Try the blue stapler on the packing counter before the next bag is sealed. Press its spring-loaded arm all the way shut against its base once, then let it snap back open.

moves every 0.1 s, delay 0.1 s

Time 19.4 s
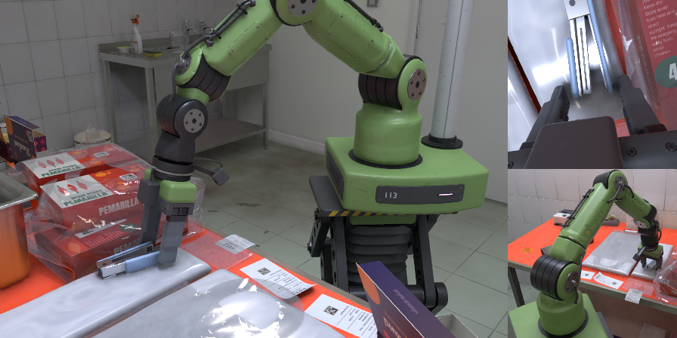C521 R459604431478596483439500579061e515500453

R504481504
R508468507
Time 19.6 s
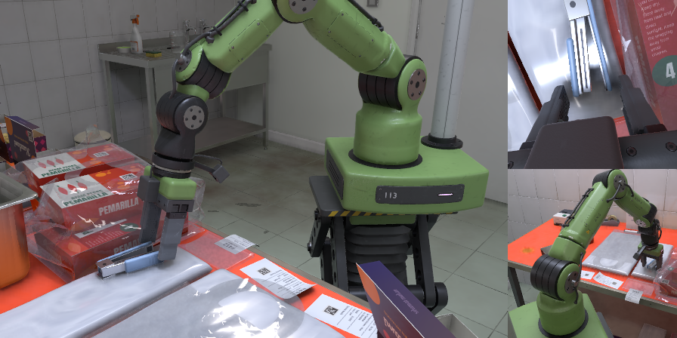C521 R459601432478596483439500579061e515499453

R511458509500500500534
R512454509
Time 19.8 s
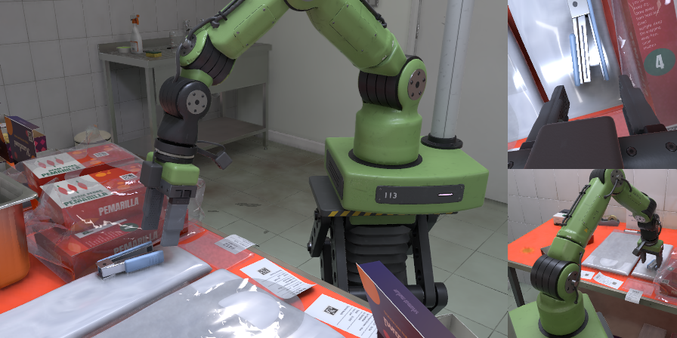C521 R461594433478596483439500579061e518495455

R511455509
R508464507
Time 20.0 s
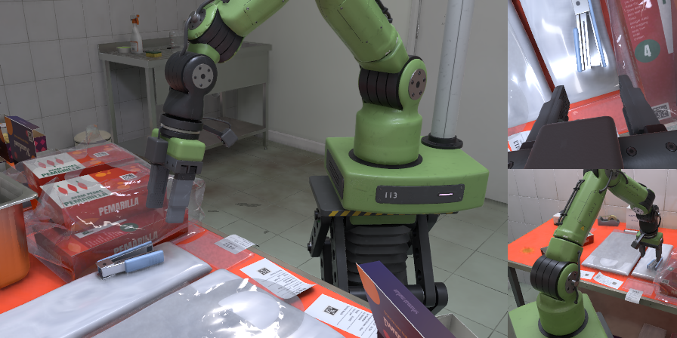C521 R463585435478596483439500579062e522488458

R506474505
R503487503
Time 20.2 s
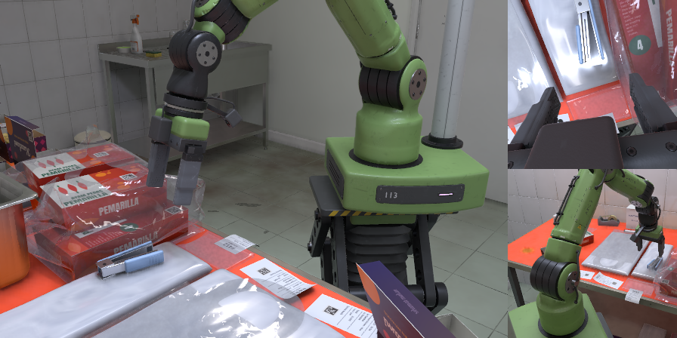C521 R465578436478596483439500579091e526483461

hold
hold
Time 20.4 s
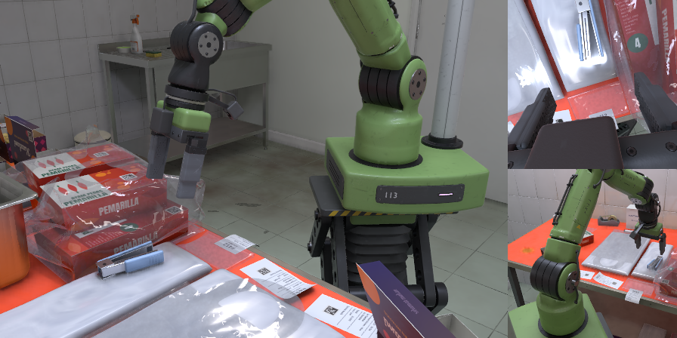C521 R465576436478596483439500579094e528482462

hold
hold
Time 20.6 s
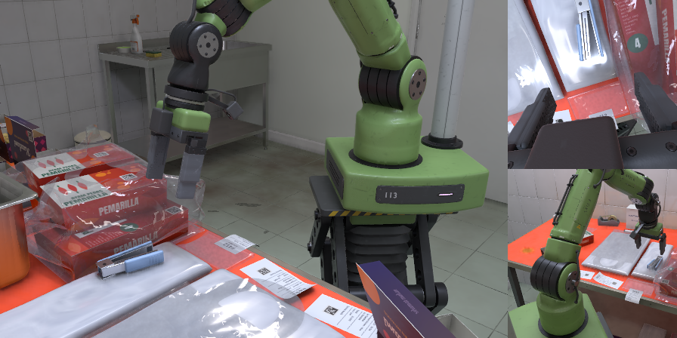C521 R465576436478596483439500579094e528482462

R501498502
hold
hold
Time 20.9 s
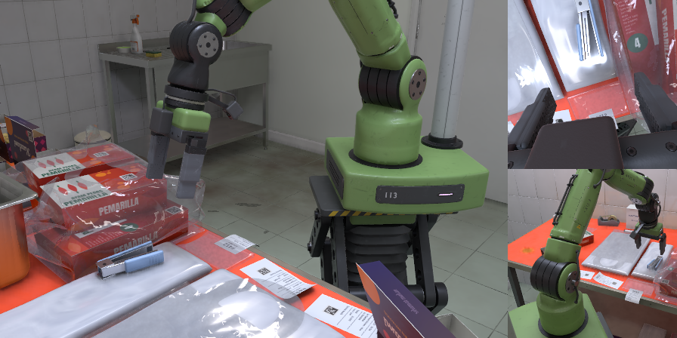C521 R465576436478596483439500579094e528482462

hold
hold
